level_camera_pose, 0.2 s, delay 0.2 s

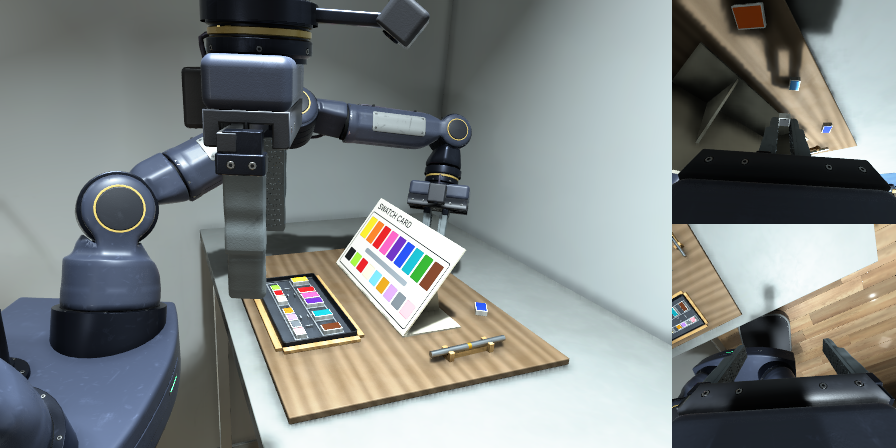R -47 118 318, 0 100 0, 1 0 -100, 110. L 192 323 868, -15 89 -43, 94 -1 -34, 15. Base. Camera 406, 1 31 95, 100 -4 0
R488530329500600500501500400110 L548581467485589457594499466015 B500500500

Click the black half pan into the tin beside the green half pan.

L546558471491589456598500479000
